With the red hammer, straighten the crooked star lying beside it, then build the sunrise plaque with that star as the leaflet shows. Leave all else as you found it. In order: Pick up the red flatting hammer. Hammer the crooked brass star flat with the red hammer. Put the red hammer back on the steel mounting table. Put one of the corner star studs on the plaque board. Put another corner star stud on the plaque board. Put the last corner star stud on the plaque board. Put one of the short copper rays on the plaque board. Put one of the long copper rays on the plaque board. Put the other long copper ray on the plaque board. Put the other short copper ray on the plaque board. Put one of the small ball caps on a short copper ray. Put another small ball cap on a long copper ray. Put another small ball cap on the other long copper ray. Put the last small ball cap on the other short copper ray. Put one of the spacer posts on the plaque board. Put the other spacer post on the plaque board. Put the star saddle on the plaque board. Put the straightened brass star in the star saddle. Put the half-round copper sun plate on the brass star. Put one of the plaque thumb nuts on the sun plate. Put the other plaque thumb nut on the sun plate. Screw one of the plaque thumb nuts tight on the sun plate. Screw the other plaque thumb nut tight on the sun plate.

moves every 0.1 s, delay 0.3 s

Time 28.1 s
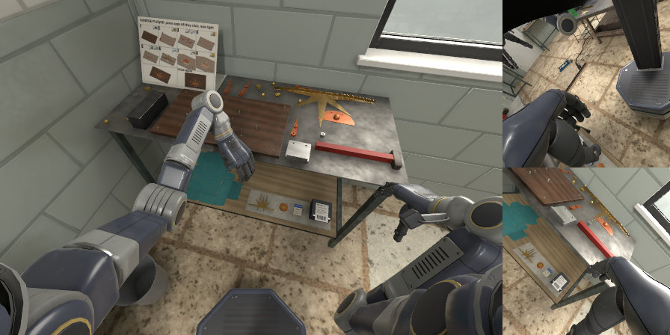C553 R582622303500600500500500600096t515488623i521606624m504606625r487607622l472604602e553633248 L482640348500600500429500570046t515484624i521423625m504422626r488422622l473420609e445606300 E500553

B524507456
B528508448
L500499499 B532509441
B535509435
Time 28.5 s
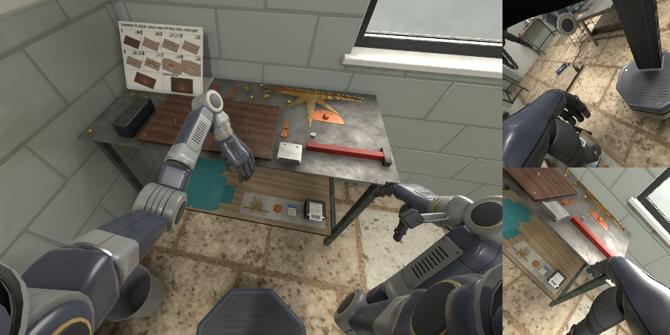C553 R582622304500600500500500600096t515488623i521606624m504606625r487607622l472604602e554633249 L482640348500600500429500570046t515484624i521423625m504422626r488422622l473420609e446606302 E500553

B539510430
B541510425
B542511422
B543511420
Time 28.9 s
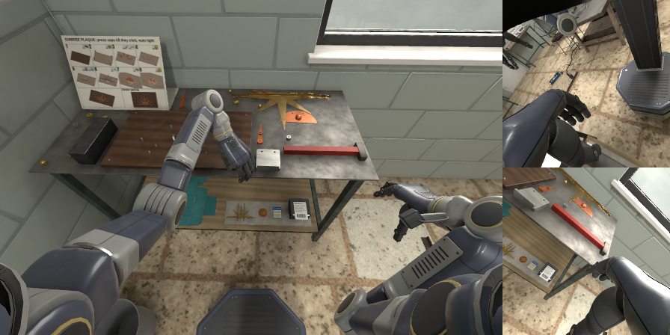C553 R582622304500600500500500600096t515488623i521606624m504606625r487607622l472604602e554633249 L482640348500600500429500570046t515484624i521423625m504422626r488422622l473420609e446606303 E500553

L500499498 B544511419
B544511420
B543511421
B542511423
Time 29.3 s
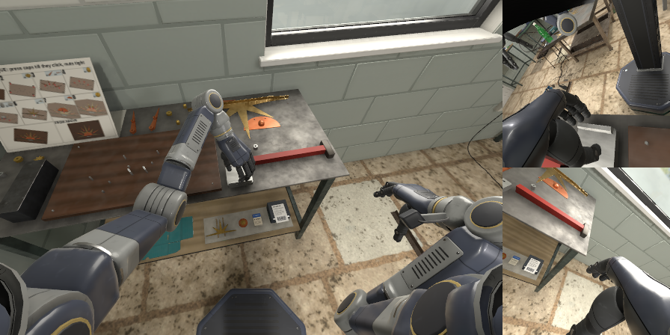C553 R582622303500600500500500600096t515488623i521606624m504606625r487607622l472604602e554633249 L482640348500600500429500570046t515484624i521423625m504422626r488422622l473420609e447606303 E500553

B540510427
B538509432
B535509437
B531509443
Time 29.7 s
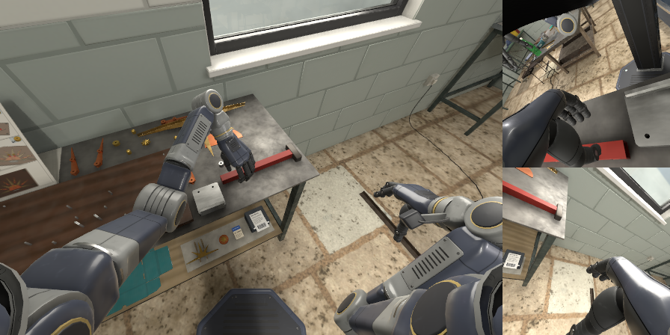C553 R582622303500600500500500600096t515488623i521606624m504606625r487607622l472604602e554633248 L482640347500600500429500570046t515484624i521423625m504422626r488422622l473420609e446606302 E500553

B526508450
B522506458
B518505467
B513504476
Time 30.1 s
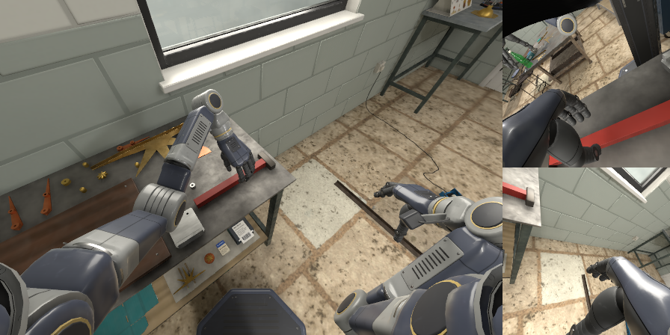C553 R582622303500600500500500600096t515488623i521606624m504606625r487607622l472604602e553633248 L482640347500600500429500570046t515484624i521423625m504422626r488422622l473420609e445606300 E500553

B508503485
B504501493
hold
hold
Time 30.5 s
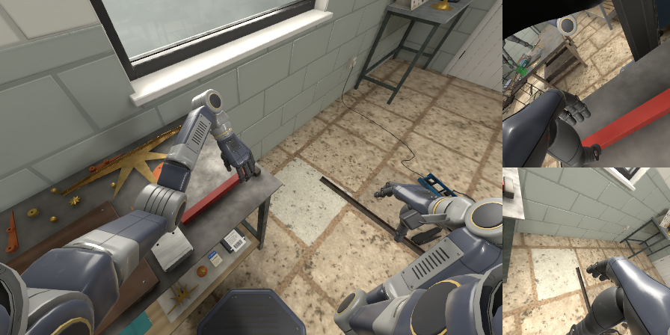C553 R582622303500600500500500600096t515488623i521606624m504606625r487607622l472604602e553633247 L482640347500600500429500570046t515484624i521423625m504422626r488422622l473420609e444606299 E500553

hold
hold
L497506502
L496513503
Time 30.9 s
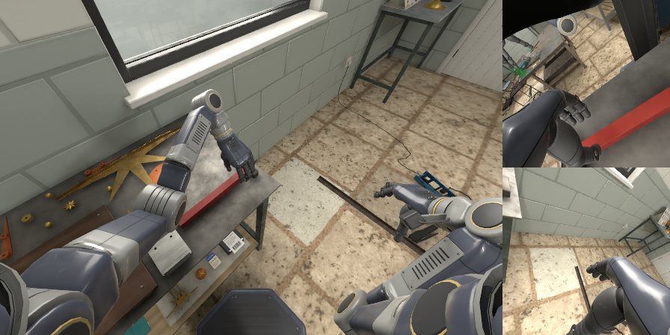C553 R582622303500600500500500600096t515488623i521606624m504606625r487607622l472604602e553633248 L482640347500600500429500570046t515484624i521423625m504422626r488422622l473420609e444606299 E500553

L496518503
L496519503
L497517501
L499513500
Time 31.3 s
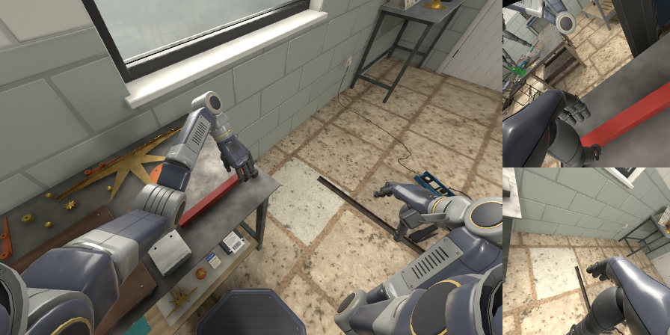C553 R582622303500600500500500600096t515488623i521606624m504606625r487607622l472604602e553633248 L481644348500600500429501570046t515484624i521423625m504422626r488422622l473420609e444606299 E500553

L500511499
L500508499
L499505499
L499504499
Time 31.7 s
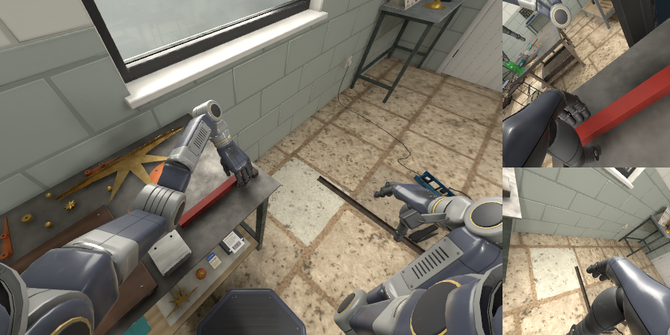C553 R582622303500600500500500600096t515488623i521606624m504606625r487607622l472604602e553633248 L480651349500600500429501570046t515484624i521423625m504422626r488422622l473420609e444606299 E500553

hold
Lt500500501i500499501
hold
Lt499500501
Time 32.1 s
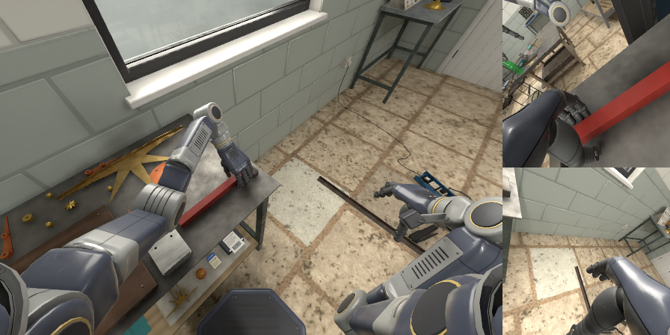C553 R582622304500600500500500600096t515488623i521606624m504606625r487607622l472604602e553633248 L480652350501600500429501570046t515484624i521423625m504423625r488422622l473420609e444606299 E500553

Li500499500
L499504498500500501500m499500500
L499503498t499496500i500505500m500505500r500504500l500503500
Lt500494500r500505500l500504500
L499503498i500506500m500505500r500505500l500504500
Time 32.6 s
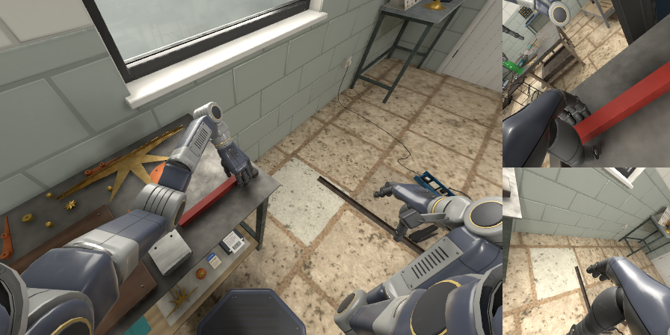C553 R582622304500600500500500600096t515488623i521606624m504606625r487607622l472604602e553633248 L480652350500600500429500570045t515483625i521423626m504422626r488422622l473420609e444606299 E500553

Lt500494500i500507500m500505500r500505500l500504500
Lt500494500i500507500m500505500r500505500l500504500
Lt500493500i500507500m500505500r500505500l500504500
Lt500493499i500508499m500506500r500505500l500505500
